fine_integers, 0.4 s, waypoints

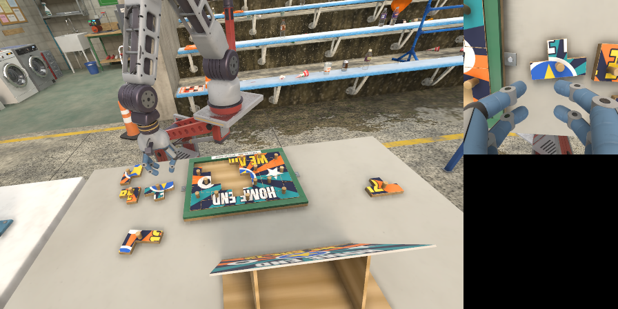R 336 -462 880, 0 0 -100, -71 -70 0, 34, tips 18 -25 147, 18 25 147, -18 25 147, -18 -25 146. Base. Camera 872 -768 1335, -48 63 -61, 83 55 -8
33573,-46163,87952,28977,-12060,-1,3390,1845,-2508,14705,1842,2482,14679,-1842,2487,14663,-1842,-2507,14645,0,0,0

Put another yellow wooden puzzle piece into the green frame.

25211,-55071,87104,28843,-12573,81,3430,1845,-2517,14703,1842,2496,14675,-1842,2555,14657,-1842,-2525,14640,-4,-10,0
